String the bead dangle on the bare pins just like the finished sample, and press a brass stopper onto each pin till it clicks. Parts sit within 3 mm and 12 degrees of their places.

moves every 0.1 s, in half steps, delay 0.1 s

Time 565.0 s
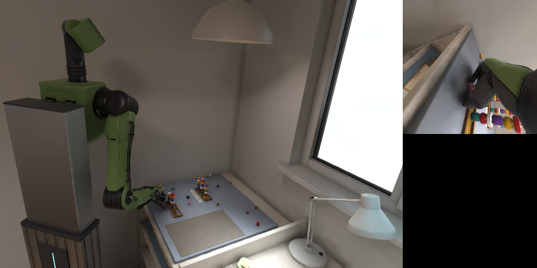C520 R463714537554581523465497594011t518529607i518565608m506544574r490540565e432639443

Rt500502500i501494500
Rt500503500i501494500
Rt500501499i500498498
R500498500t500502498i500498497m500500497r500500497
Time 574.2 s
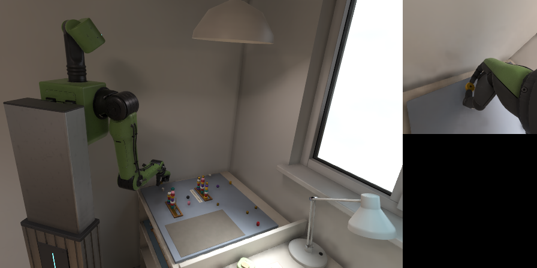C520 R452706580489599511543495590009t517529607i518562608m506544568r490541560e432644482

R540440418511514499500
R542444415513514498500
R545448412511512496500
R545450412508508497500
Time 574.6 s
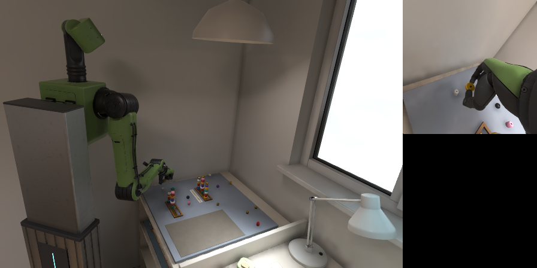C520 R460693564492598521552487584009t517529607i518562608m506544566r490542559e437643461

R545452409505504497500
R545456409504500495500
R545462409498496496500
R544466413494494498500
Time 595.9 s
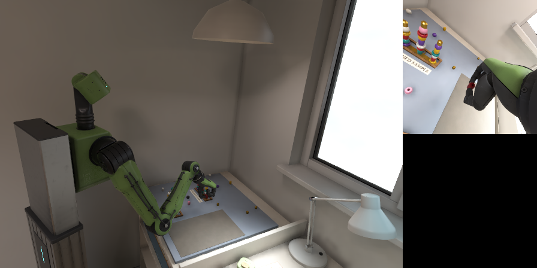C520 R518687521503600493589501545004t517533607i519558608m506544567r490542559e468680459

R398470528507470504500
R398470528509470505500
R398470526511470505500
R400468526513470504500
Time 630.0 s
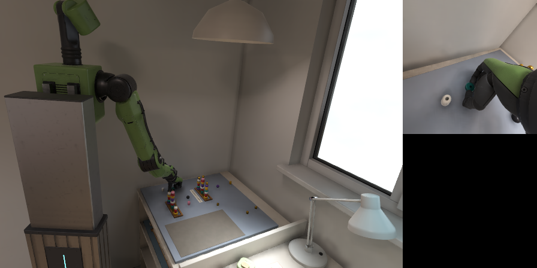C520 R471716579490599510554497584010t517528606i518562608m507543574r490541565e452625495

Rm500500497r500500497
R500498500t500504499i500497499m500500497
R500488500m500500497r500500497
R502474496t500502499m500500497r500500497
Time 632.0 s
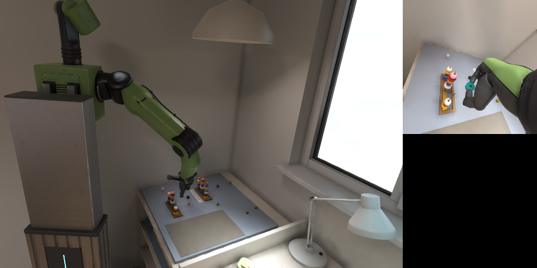C520 R487685522491599505503495600009t517529606i518562608m507544567r490542559e493584450

R484490480496494505500
R491494490498498504500
hold
R499498498
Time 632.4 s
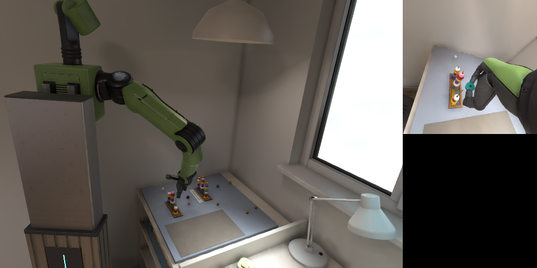C520 R484684518486599503499497600009t517529606i518562608m507544567r490542559e496579450

hold
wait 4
R496504498498506501500
R492508498498512501500
R487514499498518501500
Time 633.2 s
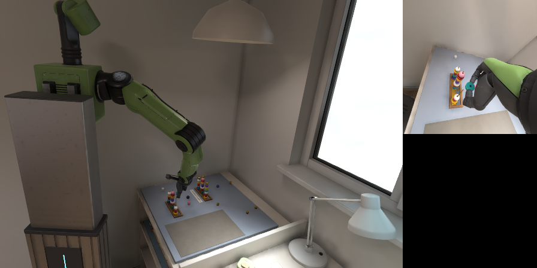C520 R484684518486599502501498600009t517529606i518562608m507544567r490542559e496579450

R487518499497522502500
R493520500498520501500
R498520501500516500500
R502524499500516500500
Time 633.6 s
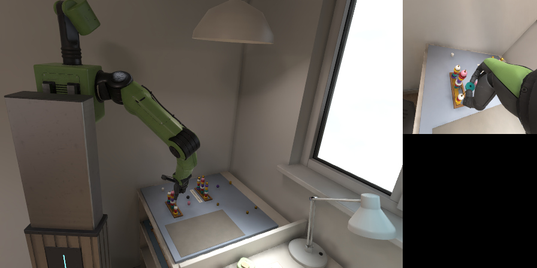C520 R481687518485599503515499599009t517529606i518562608m507544567r490542559e491584446

R500530500500518500500
R499540498500520500500
R499548498500520500500
R500548500500518500500
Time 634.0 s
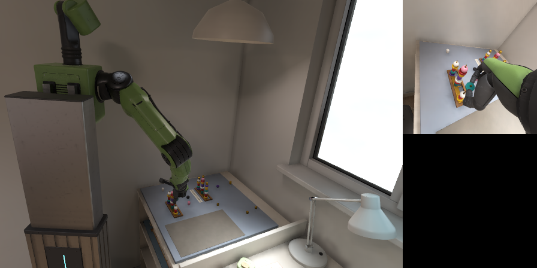C520 R482694518485599505527500596009t517529606i518562608m507544567r490542559e484591444

R498542501500512500500
R498524501500506500500
R500510500
hold
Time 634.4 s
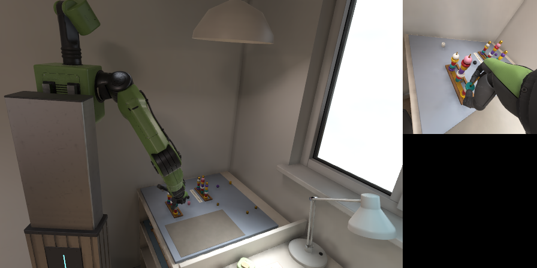C520 R481702518486599506536499593009t517529606i518562608m507544567r490542559e476600444

hold
R500498500i500497499
R501496502t500501500i500499500
R500494500t500499500i500501500
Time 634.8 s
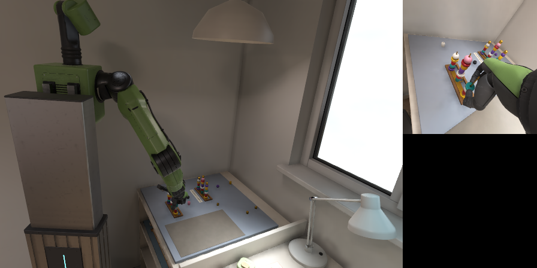C520 R481702518486599506536499593009t517529606i518562608m507544567r490542559e476600444

R500492500500498500500t500497500i500502500
R500474500500492500500t500496501i500503500
R500452500500484500500t500495501i500504499
R500436500499474498500t499498500i499505500m500500503r500499503
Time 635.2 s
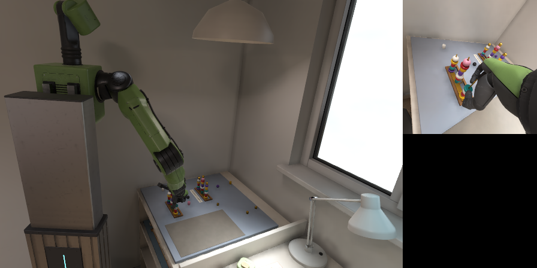C520 R482698518486599506532499595014t517526607i518565608m507544567r490542559e478597444

R503432505499468498500i499503500m500500505r500499505
R522446529501472494500t500500499m500500506
R544464555504482488500r500500503
R560478575505496482500m499500503
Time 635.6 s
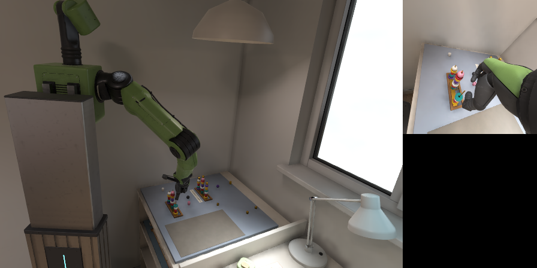C520 R485686521488599503513498599017t517524606i517569608m507543572r490541564e492584447

R569484581507506481500r500500502
R572486584508514480500m500500501
R573486583508518480500
R573482583509520482500
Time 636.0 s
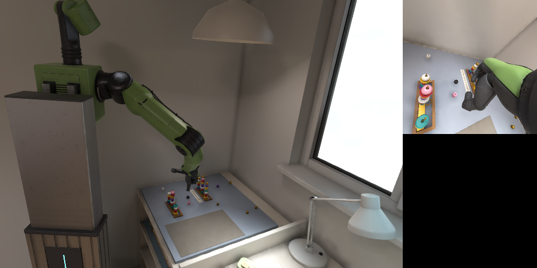C520 R500682538502600508518492598017t517524606i517569608m506543574r490541566e496585457

R573478583509520482500
R573474583510522483500
R573470583509524484500
R574466581510526486500
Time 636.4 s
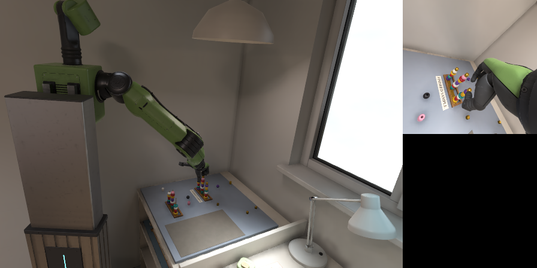C520 R515677555515598513531483594017t517524606i517569608m506543574r490541566e495590465

R573460579508528487500
R574454578509530489500
R575450575509530489500
R574444571509532492500
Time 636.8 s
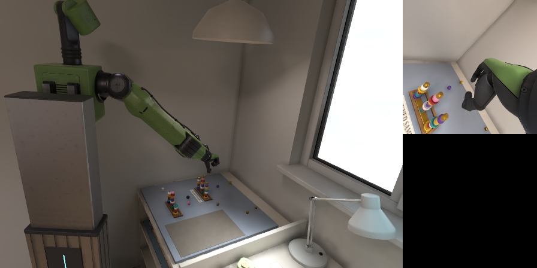C520 R531669571526595515547474584017t517524606i517569608m506543574r490541566e494596476

R573438569508534494500
R572432567509536496500
R570428561509536499500
R567424556508538502500
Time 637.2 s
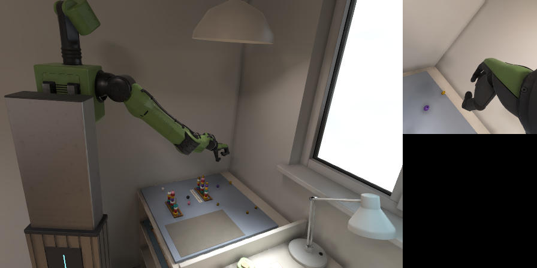C520 R546656584533593513565467568017t517524606i517569608m506543574r490541566e492599491

R562420550509538506500
R554418543508538509500
R547418538508536512500
R538420532508534516500
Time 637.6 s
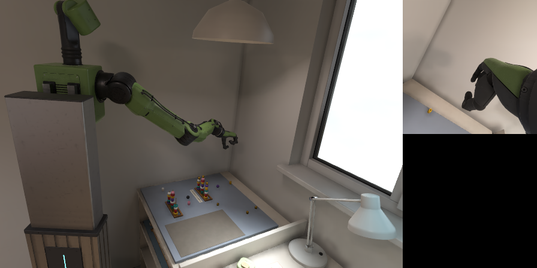C520 R558641595531595510583468546017t517524606i517569608m506543574r490541566e491596509

R532420526510534518500
R523420523509532520500
R515420522508528523500
R503422519508526526500
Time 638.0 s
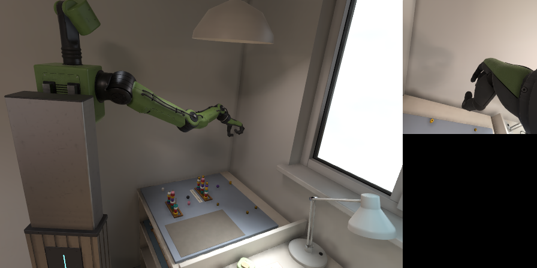C520 R564625601519598510595479523017t517524606i517569608m506543574r490541566e490585526

R496428515508522526500
R491444511506516523500
R492460506504510517500
R495480503503506508500
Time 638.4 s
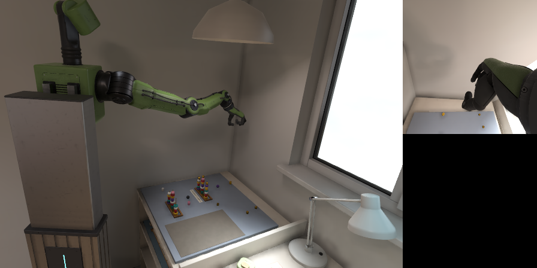C520 R562612604503599513600496509017t517524606i517569608m506543574r490541566e489572536

R498492501501502502500
hold
R500500500
hold
R499504498
R499510498e500510500
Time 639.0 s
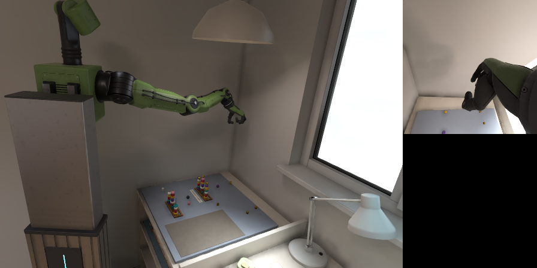C520 R562610604502599514600497507017t517524606i517569608m506543574r490541566e489569538

R500516500e500516500
R500524500e500524500
R500528500e500530500
R500536500e500538500
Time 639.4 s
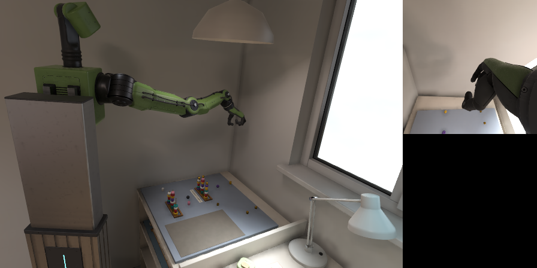C520 R562613604502599514600497507017t517524606i517569608m506543574r490541566e489572538

R500542500e500542500
R500548500e500544500
R498554501e498546501
R498548501e500544500
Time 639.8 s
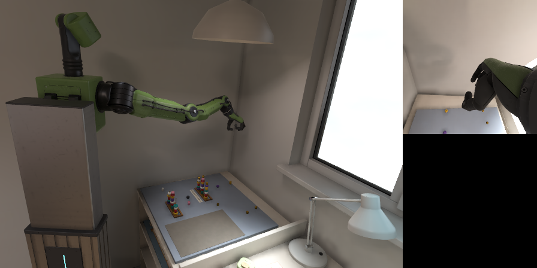C520 R562622604502599514600497507017t517524606i517569608m506543574r490541566e489581538

R500542500e500542500
R500540500e500542500
R500540500e500542500
R500542500e500544500
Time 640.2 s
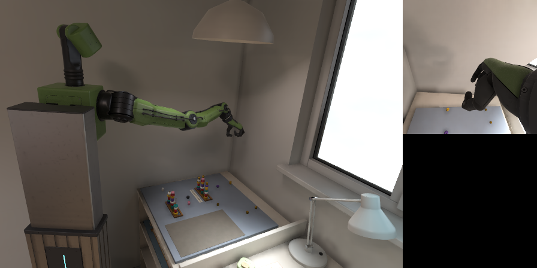C520 R562632604502599514600497507017t517524606i517569608m506543574r490541566e489590538

R500542500e500544500
R500544500e500544500
R500542500e500544500
R499542498e500544500
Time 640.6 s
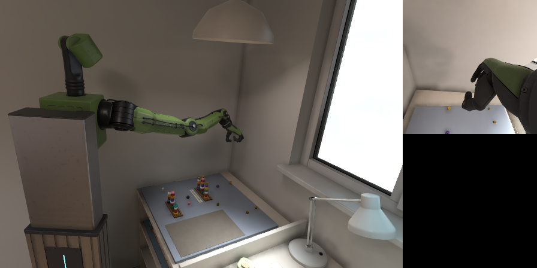C520 R562641604502599514600497507017t517524606i517569608m506543574r490541566e489599538

R497540499e500542500
R498540501e500540500
R498540501e500540500
R500542500e500540500
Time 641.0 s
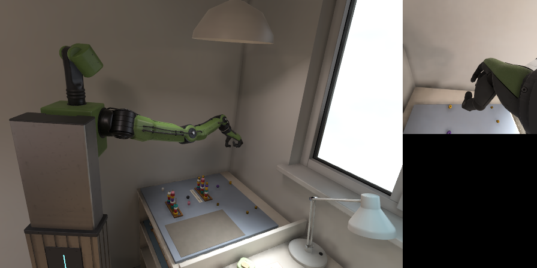C520 R562650604502599514600497507017t517524606i517569608m506543574r490541566e489608538

R500540500e500540500
R500540500e500542500
R500540500e500542500
R500540500e500542500
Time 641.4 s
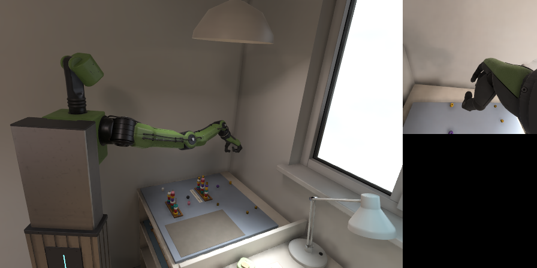C520 R562659604502599514600497507017t517524606i517569608m506543574r490541566e489617538

R500540500e500542500
R500544500e500544500
R500542500e500544500
R499544498e500544500
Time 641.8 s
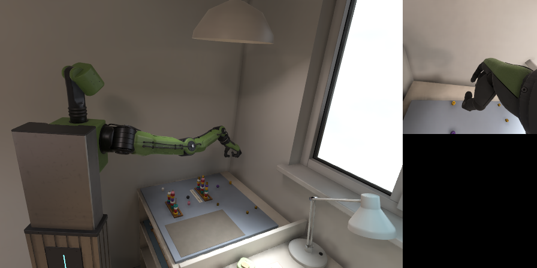C520 R562667604502599514600497507017t517524606i517569608m506543574r490541566e489625538

R500542500e500542500
R500544500e500544500
R498544501e500546500
R498544501e500546500
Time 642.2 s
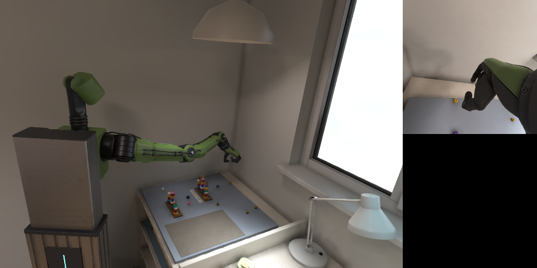C520 R562677604502599514600497507017t517524606i517569608m506543574r490541566e489635538

R498542501e500544500
R500544500e500544500
R500546500e500544500
R500544500e500544500
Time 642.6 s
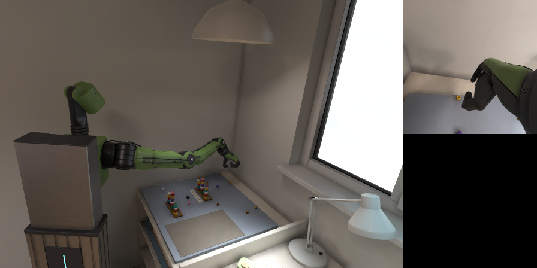C520 R562686604502599514600497507017t517524606i517569608m506543574r490541566e489644538

R500542500e500544500
R499542498e500544500
R499542498e500542500
R500540500e500540500
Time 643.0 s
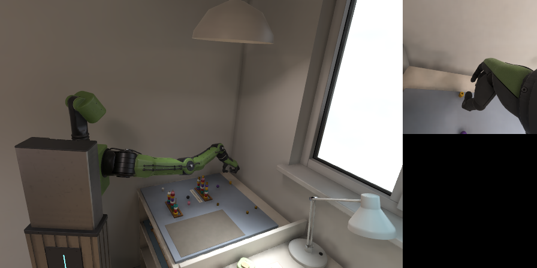C520 R562695604502599514600497507017t517524606i517569608m506543574r490541566e489653538

R500540500e500540500
R500536500e500540500
R500530500e500540500
R500524500e500534500
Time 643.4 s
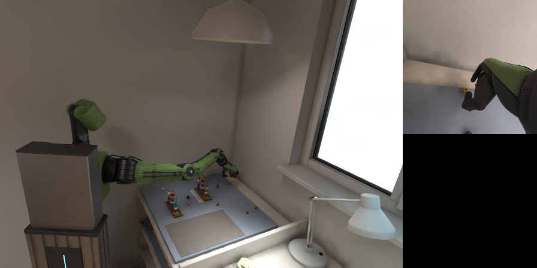C520 R562703604502599514600497507017t517524606i517569608m506543574r490541566e489662538

R498518501e500522500
R498510501e500510500
hold
R499502498
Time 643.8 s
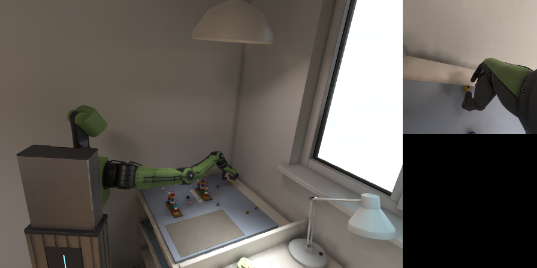C520 R562707604502599514600497507017t517524606i517569608m506543574r490541566e489667538

hold
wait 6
R500502500t500501500i500499500
R506506501500498500500
R510512500500494500500t500503500i500497499m500500498r500500498
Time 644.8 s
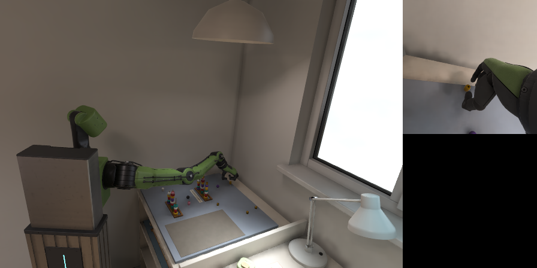C520 R562708604502599514600497507017t517524606i517569608m506543574r490541566e489667538

R513518501500492500500t500501500i500499500m499500500r501500500
R512522499500492500500t500503499i500497499m500500499r500500499
R507522500t500502500i500499500m500500501r500499501
R503520501t500501500i500498500r500499500
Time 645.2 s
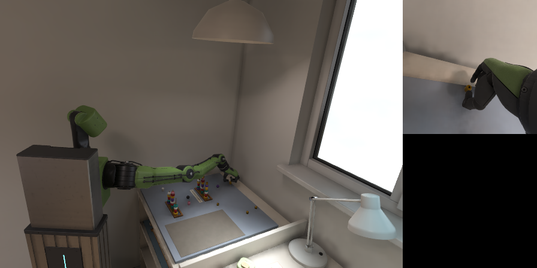C520 R565712604501599514599498512013t517527606i517566607m506543573r490541565e489664539

R500514500500498500500i500500501
R500508500t500501500i500498500m500500499r500500499
Rt500500501i500500499m500500501r500501500
Ri500500499m500500501r500500501
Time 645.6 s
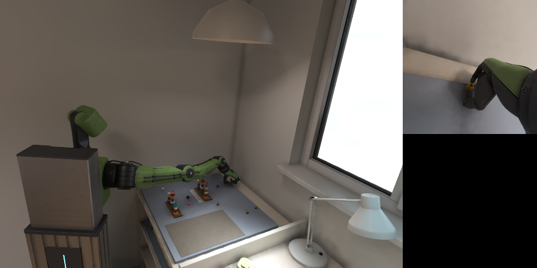C520 R565714604500599514599498513011t517528606i517565608m506543573r490540565e489663540

Ri500501500r500500501
hold
Rt500504500i500497501
Rt500505499i500495500
hold
Ri501495500
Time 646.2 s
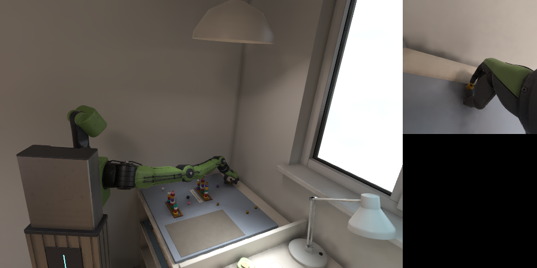C520 R565714604500599514599498513007t517532607i518563608m506543575r490540566e489663540

Ri501495500
Rt501502500i501495500
Rt501499499i500499499m500500499r500500499
Rt501501498i500499498m500500497r500500497
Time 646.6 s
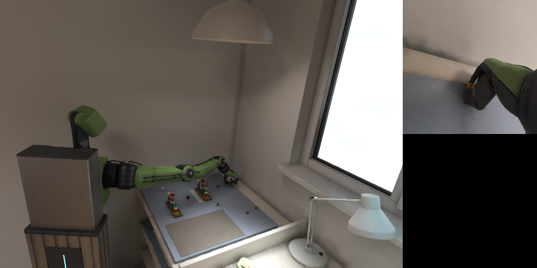C520 R565714604500599514599498513004t517532607i519559608m506543575r490540566e489663540

R500498500
R500490500t500504499i500497499m500500497r500500497
R498478501500502500500m500500497r500500497
R498472501m500500497
